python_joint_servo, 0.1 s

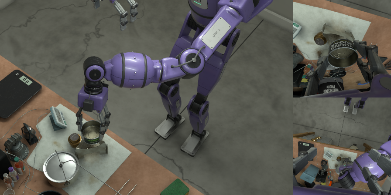R joints 120 59 -57 93 -69 115 -112, 514 -88 468, 0 0 -100, 0 100 0, 128. L joints 92 22 -47 56 -138 93 -112, 766 11 155, 33 16 -93, -42 91 1, 76. Torso joints 490. Camera 1345 661 1492, -49 -35 -80, -61 79 3
right.servo_j([2.097, 1.032, -0.987, 1.620, -1.201, 2.007, -1.950])
right.gripper.move(0.128)
left.servo_j([1.611, 0.385, -0.817, 0.969, -2.408, 1.618, -1.962])
left.gripper.move(0.076)
torso.move(0.490)

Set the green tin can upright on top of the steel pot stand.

right.servo_j([2.100, 1.031, -0.986, 1.620, -1.200, 2.007, -1.948])
left.servo_j([1.606, 0.318, -0.757, 0.899, -2.494, 1.608, -1.971])
left.gripper.move(0.067)
